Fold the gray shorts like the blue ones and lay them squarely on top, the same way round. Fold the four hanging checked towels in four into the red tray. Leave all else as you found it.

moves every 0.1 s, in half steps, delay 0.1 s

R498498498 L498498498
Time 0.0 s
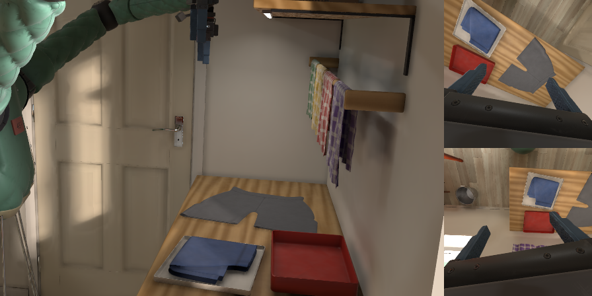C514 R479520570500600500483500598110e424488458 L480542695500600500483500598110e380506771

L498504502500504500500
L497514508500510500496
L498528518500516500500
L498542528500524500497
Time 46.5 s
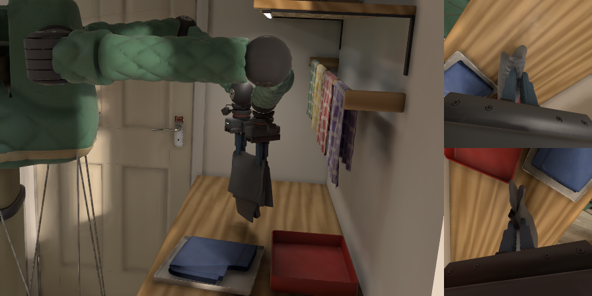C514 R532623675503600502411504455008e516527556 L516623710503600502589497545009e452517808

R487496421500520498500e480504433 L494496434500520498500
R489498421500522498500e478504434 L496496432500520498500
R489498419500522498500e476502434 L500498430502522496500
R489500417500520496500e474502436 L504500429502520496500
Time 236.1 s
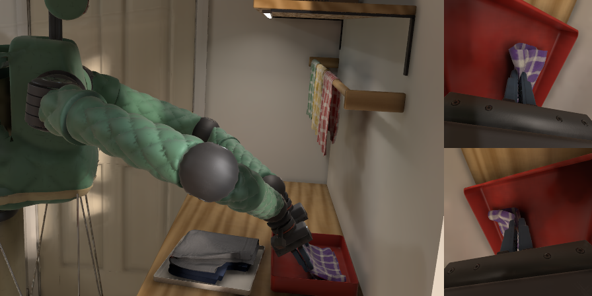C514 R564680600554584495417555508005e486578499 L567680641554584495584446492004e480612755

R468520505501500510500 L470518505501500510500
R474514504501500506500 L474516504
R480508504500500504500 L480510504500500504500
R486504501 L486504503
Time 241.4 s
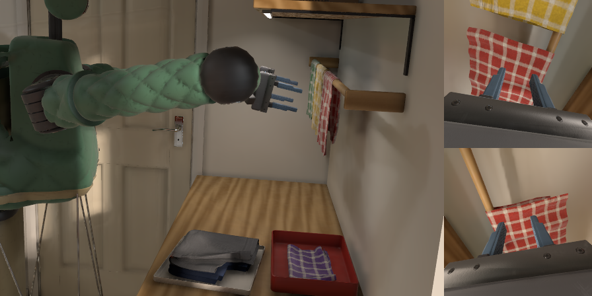C514 R553559635598516491484599502045e494532515 L558559684598516490516401498046e458571804

R501436516498500476500e508480521 L501434514498500476500
R501454510499500484500 L501452510498500482500
R500474504499500490500 L500474504
L498492502
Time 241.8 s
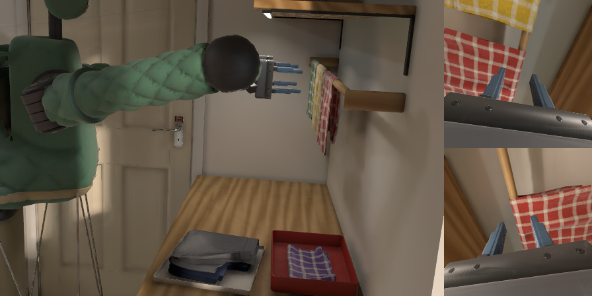C514 R554547638600501491499600500045e495527519 L559547687599501490501400500046e455570806

hold
hold
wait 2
L496498498
R496498498
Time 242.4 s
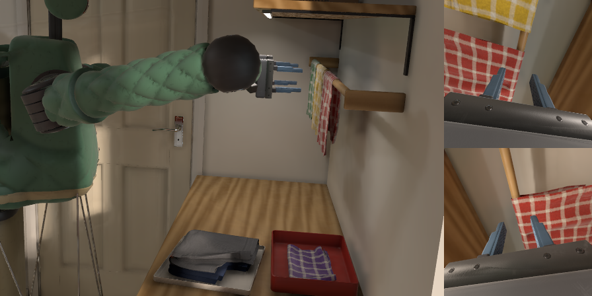C514 R554547638600500491500600500045e495527519 L559547687600501490500400500046e455570806

hold
L498496498
hold
hold
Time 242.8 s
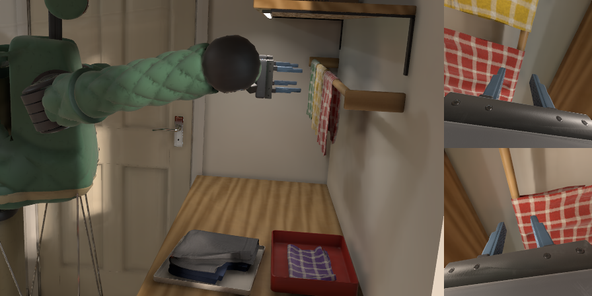C514 R554547638600500491500600500045e495527519 L558547687600501490501400500046e455570806

R506494499500500504500 L506494499500500502500
R518492498501500506500 L518492498500500504500
R530490495501500510500 L530490495501500508500e519486482
R538492495501500512500 L538492495501500512500e522476478
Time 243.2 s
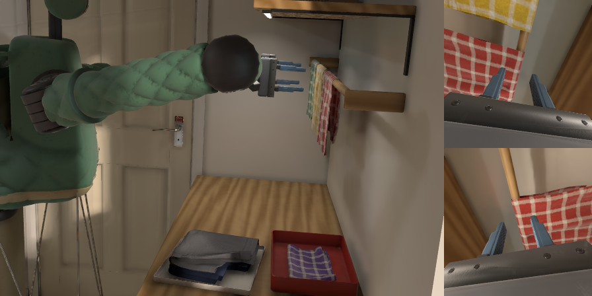C514 R557546638600503491497600500045e495527518 L561547687599503490503400499046e456569805

R544490494501500514500 L542490494501500516500
R542492496501500516500 L542492494501500516500
R540494497502500518500e503498506 L540492495501500516500
R536496497501500516500e503496506 L538496497501500516500
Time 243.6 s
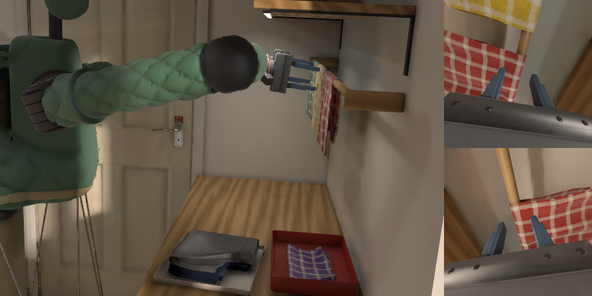C514 R567545636599514491486599501045e494527517 L571546685599514490514401498046e460563802

R534496497501500510500 L534496499501500512500
R530498499 L530500497
R528500500500500502500 L528500498
R526500500 L526502498
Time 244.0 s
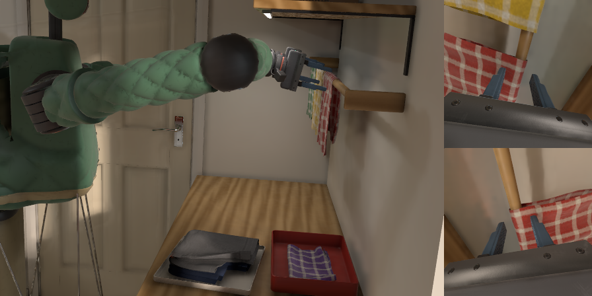C514 R574546636597520491480598502045e494526517 L579546685597521490521402498046e464560798

R522502498 L522502500
R516504499 L518504498
R512502499 L512502501
R506500501 L504502500
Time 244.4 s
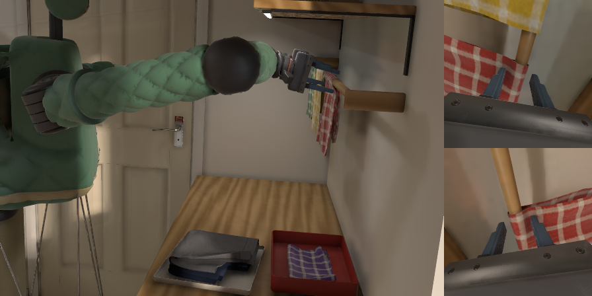C514 R580547635597521491479598502045e495527518 L584547684597521491521402498046e466561795

R500500502 L500500500
hold
hold
hold
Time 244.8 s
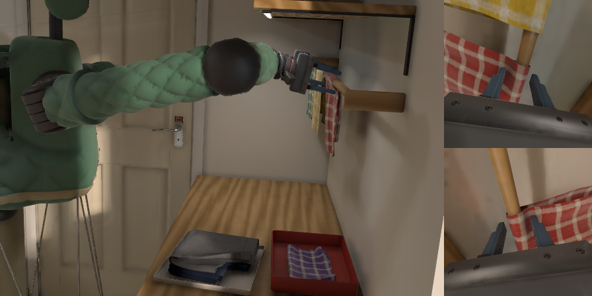C514 R580547635597521491479598502045e495528518 L585548684597521490520402498046e467561795

hold
hold
R498496502 L496496504
hold
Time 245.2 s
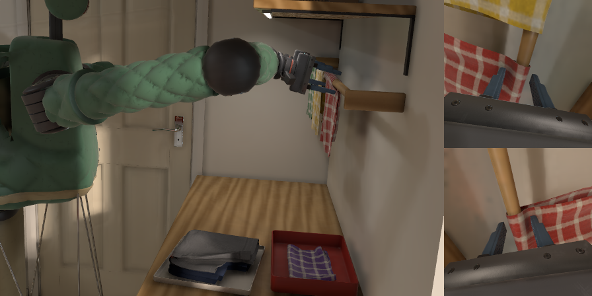C514 R580547635597521491479598502045e495528518 L585548684597521490520402498046e467561795

hold
hold
hold
L498496500
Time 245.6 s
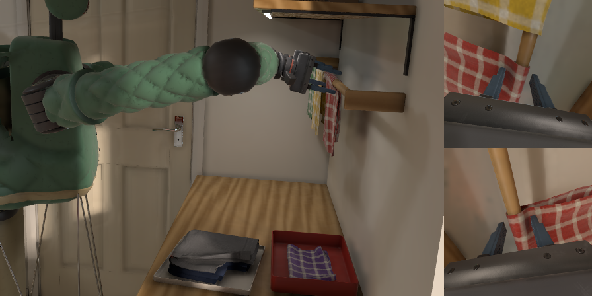C514 R581547635597521491479598502045e495528518 L585548684597521490520402498046e466561795

hold
hold
R496496500500500500475 L496496502500500500475
hold
